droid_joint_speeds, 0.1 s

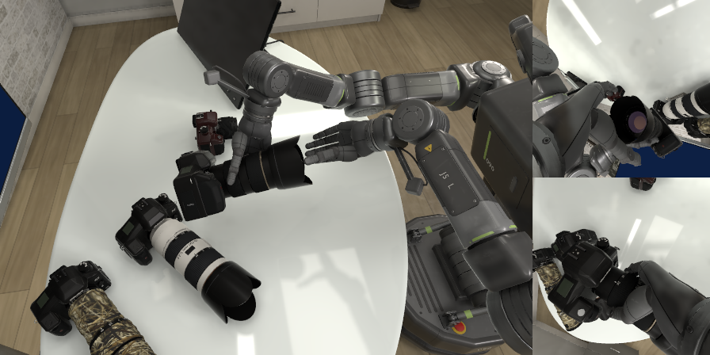R joints 111 -1 -32 39 49 -100 135, 753 -12 981, 38 79 -47, 2 -52 -86, 68, tips 19 12 125, 19 96 124, 2 94 125, -13 88 122, -28 102 103. L joints 132 25 -85 104 76 -66 -70, 600 -13 1013, 97 -5 -23, 20 64 74, 96, tips 15 25 116, 21 -118 116, 4 -119 118, -13 -120 114, -28 -116 94. Torso joints 105. Camera 721 435 1564, -5 -60 -79, -99 14 -5

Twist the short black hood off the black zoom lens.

[0.00, 0.00, 0.00, 0.00, 0.00, 0.00, 0.00, 0.44, 0.000, 0.000, 0.000, 0.000, 0.000, 0.000, 0.000, 0.000, 0.000, 0.000, 0.000, 0.000, 0.000, 0.000, 0.000, -0.06, -0.02, -0.01, -0.11, -0.05, 0.06, -0.08, 0.00, 0.000, 0.000, 0.000, 0.000, 0.000, 0.000, 0.000, 0.000, 0.000, 0.000, 0.000, 0.000, 0.000, 0.000, 0.000, 0.000]
